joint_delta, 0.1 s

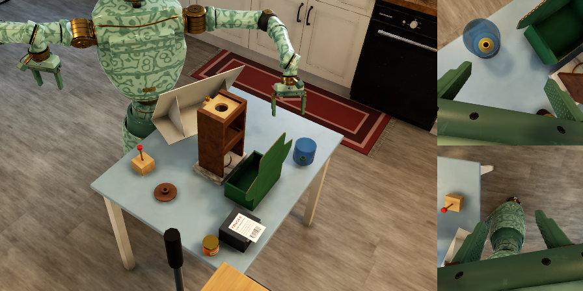R joints 158 72 -119 115 -115 137 -161, 377 -367 419, -1 0 -100, -48 -88 0, 72. L joints 98 81 -91 88 111 -72 19, 539 526 231, 42 -7 -90, -13 -99 1, 110. Torso joints 271. Base. Camera 1754 -96 1402, -67 18 -72, 25 97 1

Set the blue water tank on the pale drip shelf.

R501499500499500502499500 L477456455392496612413500 B500500500
